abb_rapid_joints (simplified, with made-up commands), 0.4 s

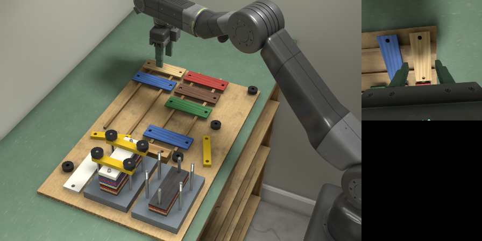R joints 20 66 28 0 86 -20, 726 -306 66, 0 0 -100, 1 -100 0, 56. Torso joints 412. Base. Camera 153 911 1008, 29 -69 -66, -91 -41 3
MoveAbsJ [19.6,65.7,28.1,0.1,86.1,-20.1], v10, fine, tool0;
g_MoveTo 55.7;
Set_torso [412.1];
Set_base [0.0,0.0,0.0];

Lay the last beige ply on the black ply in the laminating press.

MoveAbsJ [19.6,66.6,29.7,0.1,83.6,-20.1], v60, fine, tool0;
Set_base [0.2,-0.1,0.0];
